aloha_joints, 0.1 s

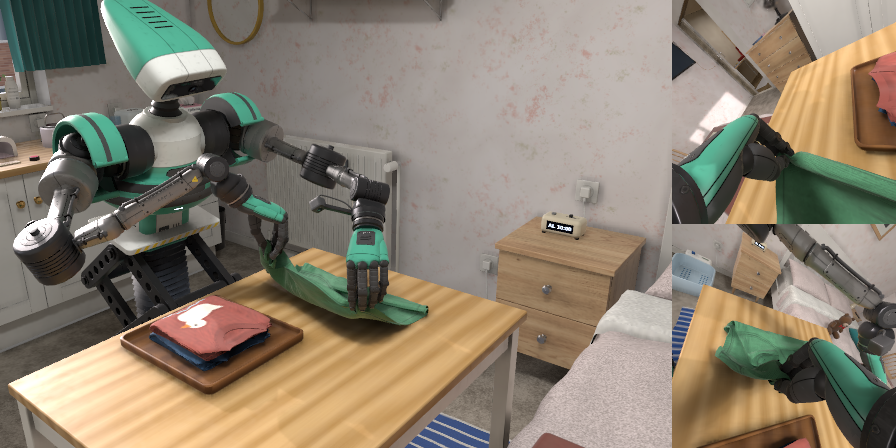R joints 71 44 -53 123 72 -76 8, 450 -33 124, 1 0 -100, 50 87 1, 0, tips 16 41 125, 22 54 127, 3 49 126, -13 47 121, -28 50 110. L joints 87 10 -65 52 82 -52 -22, 699 -51 87, 8 -16 -98, -57 80 -18, 0, tips 11 -45 122, 22 -51 126, 4 -51 127, -13 -47 122, -28 -49 109. Torso joints 171. Base. Camera 1339 -851 604, -61 71 -33, 76 65 -2
[1.516, 0.180, -1.141, 0.908, 1.431, -0.915, -0.388, 0.00, 0.011, -0.045, 0.122, 0.022, -0.051, 0.126, 0.004, -0.051, 0.127, -0.013, -0.047, 0.122, -0.028, -0.049, 0.109, 1.235, 0.768, -0.930, 2.147, 1.249, -1.322, 0.145, 0.00, 0.016, 0.041, 0.125, 0.022, 0.054, 0.127, 0.003, 0.049, 0.126, -0.013, 0.047, 0.121, -0.028, 0.050, 0.110, 0.171, 0.000, 0.000, 0.000]

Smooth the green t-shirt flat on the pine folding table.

[1.514, 0.178, -1.139, 0.902, 1.433, -0.913, -0.394, 0.00, 0.021, -0.080, 0.100, 0.018, -0.026, 0.113, 0.005, -0.037, 0.118, -0.013, -0.047, 0.122, -0.027, -0.048, 0.109, 1.234, 0.764, -0.934, 2.145, 1.244, -1.321, 0.147, 0.00, 0.021, 0.083, 0.099, 0.019, 0.028, 0.113, 0.005, 0.035, 0.118, -0.013, 0.047, 0.121, -0.028, 0.049, 0.110, 0.171, 0.000, 0.000, 0.000]
